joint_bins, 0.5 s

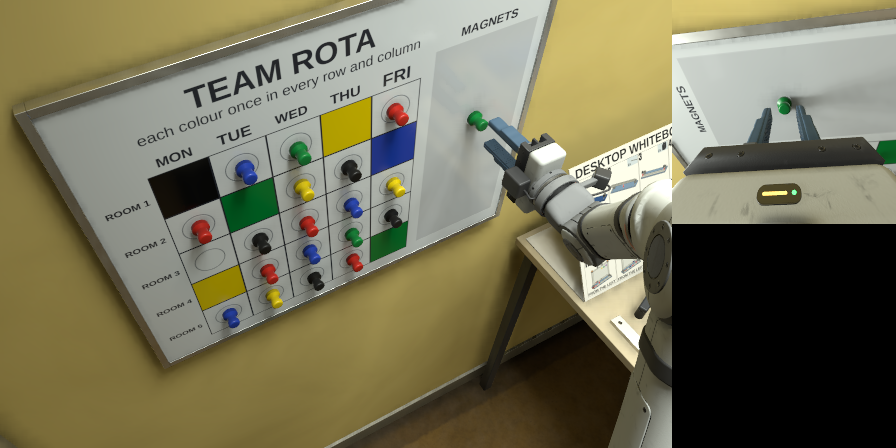R joints 20 22 122 -45 -62 -65, 680 -72 1226, 94 33 0, -1 1 -100, 35. Torso joints 576. Camera 19 246 1880, 63 -5 -78, -13 -99 -4

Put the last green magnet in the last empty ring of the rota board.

122 134 118 132 134 129 81 128
